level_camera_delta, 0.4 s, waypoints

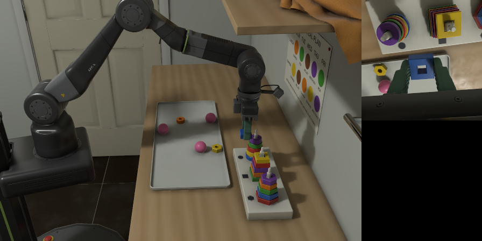R 189 653 1049, 0 100 0, -4 0 -100, 34. Base. Camera 1619, -1 50 87, 100 3 0

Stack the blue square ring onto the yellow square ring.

R543492452500495500487 B500500500
